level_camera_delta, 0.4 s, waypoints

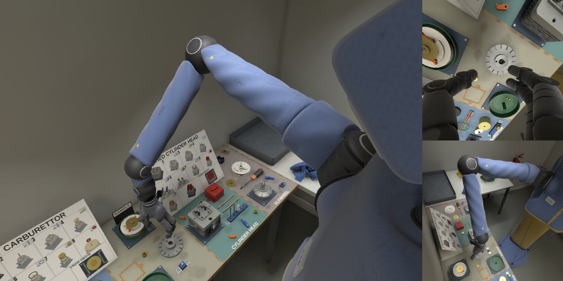R -248 915 639, 5 100 1, 94 -4 -33, 62, tips 0 -43 176, 15 41 178, -15 41 178. Camera 1042, -2 59 81, 100 3 0

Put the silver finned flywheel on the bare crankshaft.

R503537501496505496501t500500500i500500500m500500500
